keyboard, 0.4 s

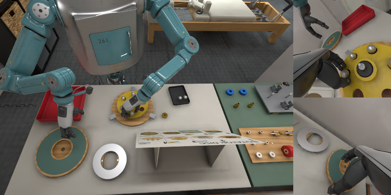R -276 602 263, 4 98 17, -21 18 -96, 86, tips 15 -4 124, 21 98 125, 4 98 125. L -54 679 364, 0 100 0, 89 0 45, 33, tips 15 -23 124, 24 -71 125, 6 -71 125. Base. Camera 736, 3 83 56, 100 -3 0

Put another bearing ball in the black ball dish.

R> x1 L> x10 thumb 0 -5 0 index 0 4 0 middle 0 5 0
